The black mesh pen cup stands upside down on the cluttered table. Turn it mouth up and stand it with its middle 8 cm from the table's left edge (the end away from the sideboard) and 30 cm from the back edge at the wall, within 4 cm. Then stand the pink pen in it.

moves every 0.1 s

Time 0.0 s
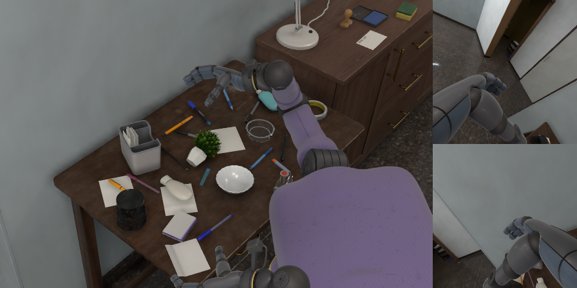C541 R498728567422541452449503586083t517489604i526592607m507592607e566769608 L503738441455536581577469556083t517511604i526408607m507408607e530751356

R501499499 L501499499
R502495500 L502495499
R503488500e494494498 L503488500e503493501
R504481500500500501500e492489497 L503482500500500501500e506488501
R503480499e493487496 L502481499e507488500
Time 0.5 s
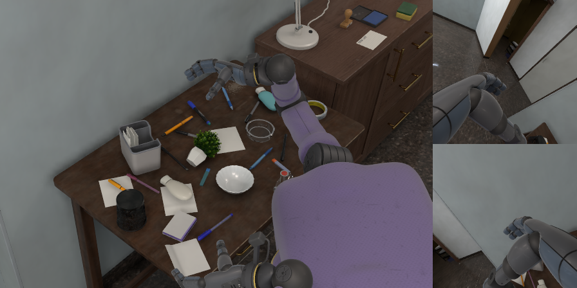C541 R499722567422540452449503586083t517489604i526592607m507592607e564767607 L503733441455536581577470556083t517511604i526408607m507408607e531748356

R500488499e493492497 L500488499e505493500
R498495499500500499500e492498497 L499495499500500499500
L499500499
hold
hold
hold
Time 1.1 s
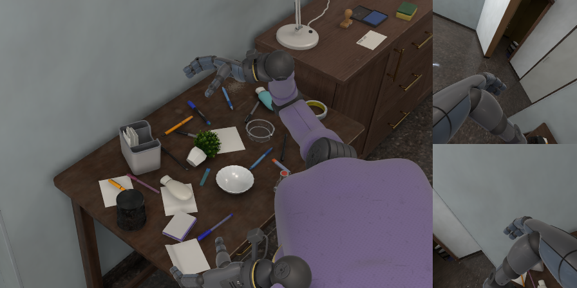C541 R498721567422541452449503586083t517489604i526592607m507592607e562765606 L503731441455537581577469556083t517511604i526408607m507408607e533746356

Rt500499500i500501500m500501500
Rt500495498i500505498m500505498
Rt499488494i500512493m500512493
Rt500484490i500516489m500516489
Rt500485488i500515488m500515488
Ri500511491m500510491
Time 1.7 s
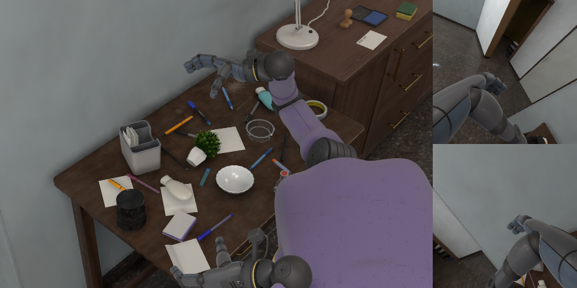C541 R498721567422541452449503586083t516474595i526607597m507607597e562765606 L503731441455537581577469556083t517511604i526408607m507408607e533746356

hold
hold
Rm500501500
hold
R501499499501499500500
R501498499502499501500
